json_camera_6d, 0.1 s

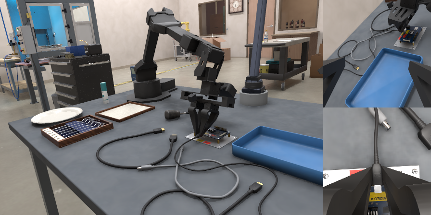R 102 65 640, -15 99 8, -68 -16 72, 10. L 350 -86 499, -86 49 15, 24 14 96, 66. Camera 283, -9 -95 -29
{"right": {"position": [0.102, 0.065, 0.640], "rotation": [-0.722, -0.056, -0.689, -0.675, -0.157, 0.721], "gripper": 0.010}, "left": {"position": [0.350, -0.086, 0.499], "rotation": [-0.447, -0.862, 0.238, 0.244, 0.139, 0.960], "gripper": 0.066}}

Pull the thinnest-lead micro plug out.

{"right": {"position": [0.102, 0.065, 0.640], "rotation": [-0.722, -0.053, -0.690, -0.676, -0.159, 0.719], "gripper": 0.000}, "left": {"position": [0.350, -0.086, 0.499], "rotation": [-0.447, -0.863, 0.237, 0.243, 0.137, 0.960], "gripper": 0.066}}
